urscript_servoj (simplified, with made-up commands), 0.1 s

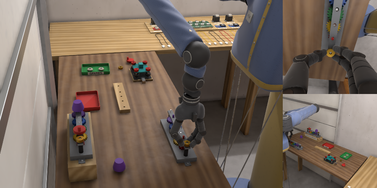R joints 97 -10 -108 104 -70 2 19, 504 285 90, 0 0 -100, -100 -8 0, 15, tips 0 -20 176, 15 18 177, -15 17 178. Torso joints 794. Base. Camera 884 1310 915, -17 -85 -50, -98 18 2
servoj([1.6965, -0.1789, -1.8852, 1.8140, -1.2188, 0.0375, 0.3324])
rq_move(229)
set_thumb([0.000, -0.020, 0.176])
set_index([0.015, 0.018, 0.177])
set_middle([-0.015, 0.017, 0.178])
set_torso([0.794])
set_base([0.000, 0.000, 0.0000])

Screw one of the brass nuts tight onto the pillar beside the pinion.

servoj([1.6544, -0.1692, -1.8476, 1.8099, -1.2805, 0.0090, 0.7488])
rq_move(254)
set_thumb([0.000, -0.010, 0.172])
set_index([0.015, 0.011, 0.175])
set_middle([-0.015, 0.012, 0.175])
set_base([0.000, 0.000, -0.0002])
